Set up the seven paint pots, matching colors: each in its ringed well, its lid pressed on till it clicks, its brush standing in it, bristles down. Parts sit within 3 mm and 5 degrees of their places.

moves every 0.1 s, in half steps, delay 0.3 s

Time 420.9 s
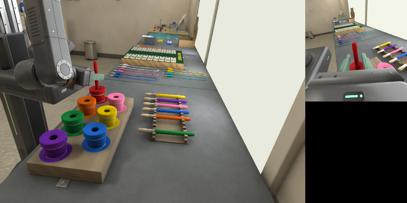C527 R456561418542529586590500456035e435451382

R489490478
R485468472
R485446472
R491426475
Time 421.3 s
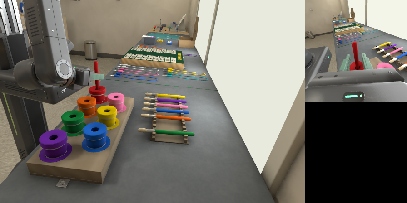C527 R455560416542529586590500456035e434450381

R503416477
R530428482496504507500
R558454483493510514500
R586484486487520529500
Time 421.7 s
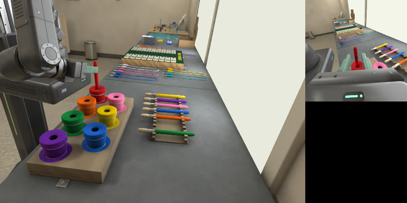C527 R453548410542530586590500456035e426439391

R605508485481530542500
R610524487478534547500
R608534486477536549500
R606540487476536551500
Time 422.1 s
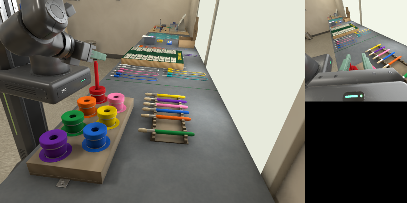C527 R467540406544543579584511447035e427432405

R603540488475536552500
R603540488473536551500
R601540487473536551500
R599544488474538550500
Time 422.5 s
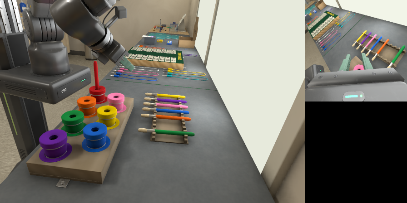C527 R491548403540571558560527425035e436430416

R596550489474538550500
R589560490474536550500
R578568489475532548500
R560578493482524535500
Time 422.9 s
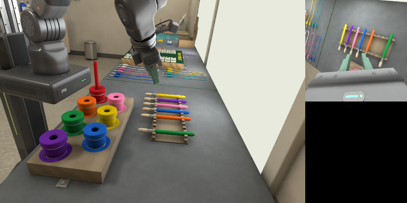C527 R512556400521592534526529408035e453437423

R540580496488516523500
R518562496493508510500
R505540498496502503500
R498518499
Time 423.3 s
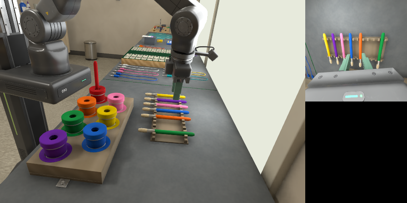C527 R528572399496598518498518402035e474453425

hold
hold
hold
R499498502
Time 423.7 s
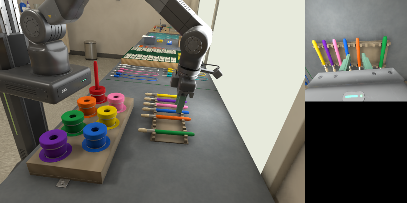C527 R530579398493599516496516401035e477456424

hold
hold
R497498501
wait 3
R497510501
R496526503
R497544501
R497550501
